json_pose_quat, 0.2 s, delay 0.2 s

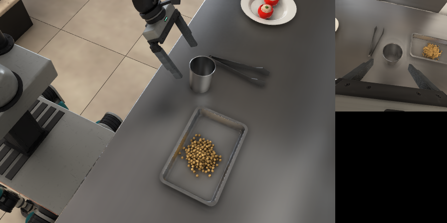R 442 376 109, 57 6 -82, 9 -100 -1, 128. Camera 680 -225 854, -23 46 -86, 89 46 1
{"arm": {"position": [0.442, 0.376, 0.109], "rotation": [0.018, -0.954, -0.043, -0.297], "gripper": 0.128}}

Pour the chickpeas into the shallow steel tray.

{"arm": {"position": [0.416, 0.374, 0.148], "rotation": [0.015, -0.954, -0.042, -0.297]}}
